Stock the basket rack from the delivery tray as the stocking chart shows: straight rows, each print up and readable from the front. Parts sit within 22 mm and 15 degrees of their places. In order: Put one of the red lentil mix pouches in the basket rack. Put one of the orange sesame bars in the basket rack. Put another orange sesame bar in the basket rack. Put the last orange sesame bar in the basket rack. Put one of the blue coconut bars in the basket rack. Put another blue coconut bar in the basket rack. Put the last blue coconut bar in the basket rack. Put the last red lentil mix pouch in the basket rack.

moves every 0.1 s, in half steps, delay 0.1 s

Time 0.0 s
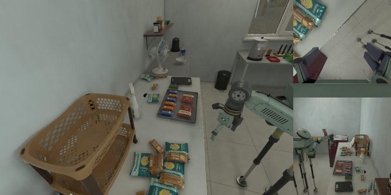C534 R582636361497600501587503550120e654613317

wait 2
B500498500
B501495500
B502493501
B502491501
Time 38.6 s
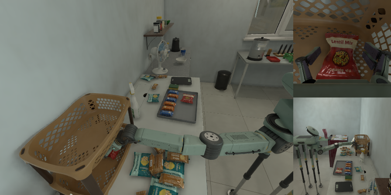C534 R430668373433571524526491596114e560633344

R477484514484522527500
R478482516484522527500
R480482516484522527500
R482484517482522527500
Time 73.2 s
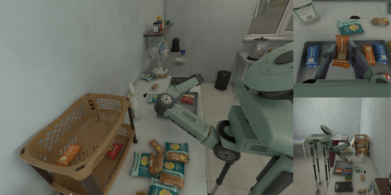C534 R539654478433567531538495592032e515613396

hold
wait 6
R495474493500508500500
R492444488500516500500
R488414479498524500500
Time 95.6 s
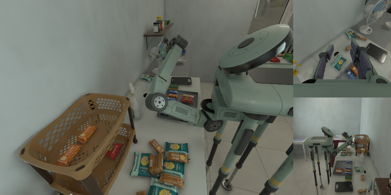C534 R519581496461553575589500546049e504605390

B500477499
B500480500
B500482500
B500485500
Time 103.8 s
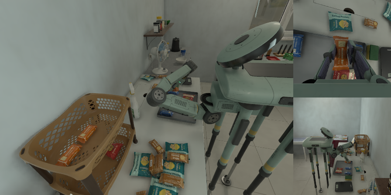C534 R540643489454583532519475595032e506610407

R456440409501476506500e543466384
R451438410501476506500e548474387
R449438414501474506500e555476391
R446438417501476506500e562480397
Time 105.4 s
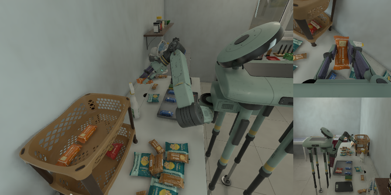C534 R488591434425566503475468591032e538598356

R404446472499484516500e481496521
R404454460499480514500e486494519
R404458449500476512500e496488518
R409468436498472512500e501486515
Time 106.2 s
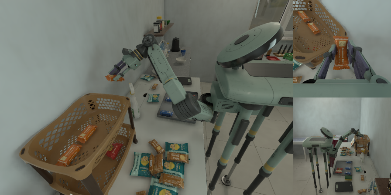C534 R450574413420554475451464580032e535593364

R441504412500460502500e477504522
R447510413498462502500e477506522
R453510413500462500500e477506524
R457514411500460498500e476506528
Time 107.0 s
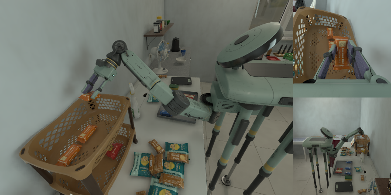C534 R430578376446556437416466542032e526595374

R479516443502474500500
R488508469500486500500
hold
hold
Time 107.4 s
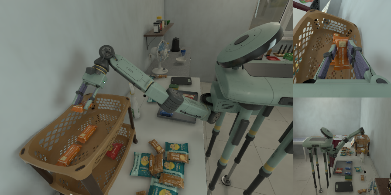C534 R426581363460558429409466524032e521596381

R500500502500500502500
hold
hold
hold
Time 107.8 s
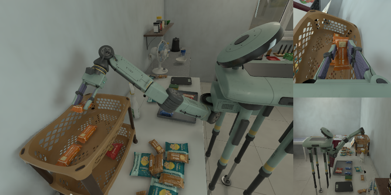C534 R426581363460558429409466524032e521596381

R500500502
R498500502
R497500504
hold
hold
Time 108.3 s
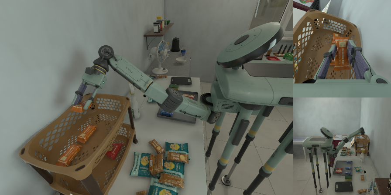C534 R426581364459558429409466524032e521596381

hold
R503520513511504494500
R504540527522506490500
R504556538530508486500
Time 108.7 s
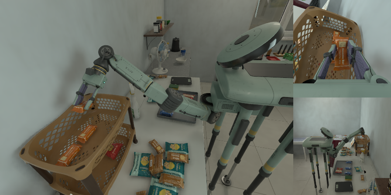C534 R426583365460562433409467524032e521596381

R505564544532510484500
R507570544534510483500
R509574543532510482500
R508584539530508484500
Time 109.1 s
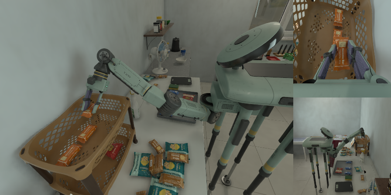C534 R427597374464579451407471523032e519600379

R508590532525506487500
R505576517516502491500
R502554509509500496500
R501528504
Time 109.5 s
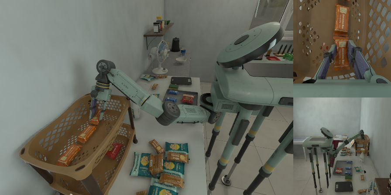C534 R428613380468588465406475523032e517609373

hold
R500502500500500498500
hold
hold
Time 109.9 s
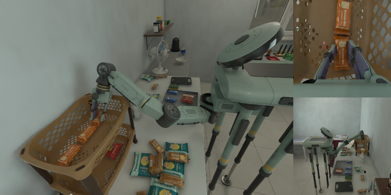C534 R428615380469589465406476522032e517611371

hold
hold
R500502500500500500515
hold
hold
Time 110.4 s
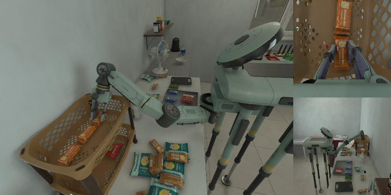C534 R428615380469589465406476522035e516611371

hold
hold
hold
R500494500
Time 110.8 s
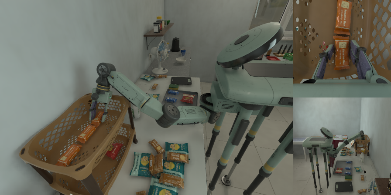C534 R429615380469589465406476522047e516611371

R503476496498500502500
R506454491495500503500
R504428482487498505500
R498416471480496508500
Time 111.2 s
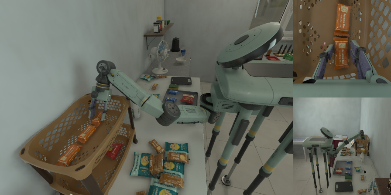C534 R429611379468588464406475523047e517608373

R491418465473496511500
R486424460467496512500
R481434461463494511500
R481436461463492509500
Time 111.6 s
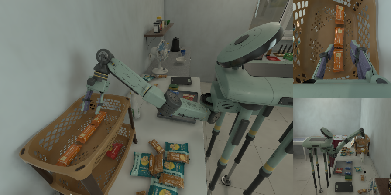C534 R428594372465578449407474524047e519599380

R483440464464492507500e492488539
R490450478468498506505e496496520
R509468516479514502500e512500472
R528484553488528500500
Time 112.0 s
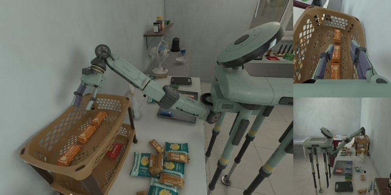C534 R425582366464562431407476526047e518596388

R540490572490536498500
R542496574493538496497
R541498578493538496500
R541498576493538496500
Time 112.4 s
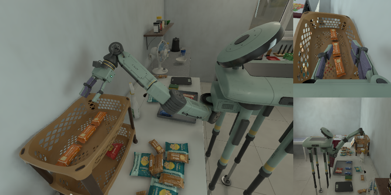C534 R431580378449557436415479549051e524596375

R541496578493538496500
R543496578493540496500
R541498578495538497500
R541500578494538499500
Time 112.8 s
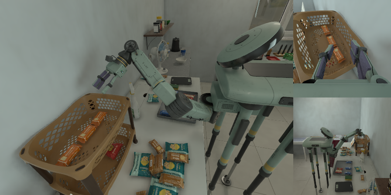C534 R440579394434554448431484571049e529596368

R541500578492538498500
R543500580492540498500e498512489
R542498582492540498500
R541500580492538500500
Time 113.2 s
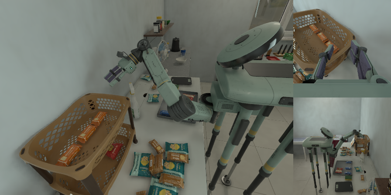C534 R448578410422552465453489588049e530597365

R541500580491538502500
R543500578493538503500
R543500580494538501500
R541500578493538503500
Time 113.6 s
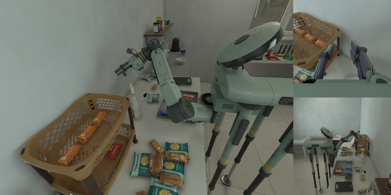C534 R457578427414549484478495597049e530599364

R538502571493536503500
R531502556495528503500e486512507
R517500534496516501500
hold
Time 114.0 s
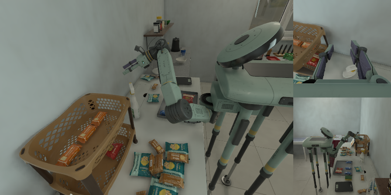C534 R465578441412547502502499600049e527601365

R500500500
hold
B499501500
B497505500
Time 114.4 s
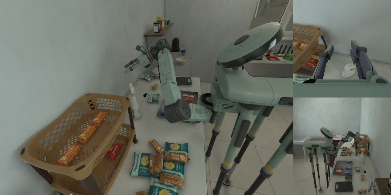C534 R465578442412547504505500600049e527601366

B493511500
B488519500
B483525500
B479531500
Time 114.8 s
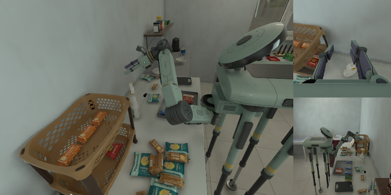C534 R466579438412547504505500600049e528601361

B476536500
B474539500
B472542500
B471543499
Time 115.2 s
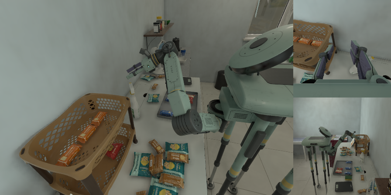C534 R472578422412547504505500600049e534601345

B472542499
B472541500
B474538500
B478533500
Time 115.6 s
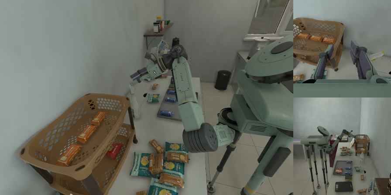C534 R479578402412547504505500600049e541601326

B482528500
B485523500
B490516500
B495508500
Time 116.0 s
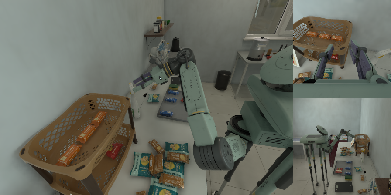C534 R484578388412547504505500600049e545601312

hold
hold
hold
hold
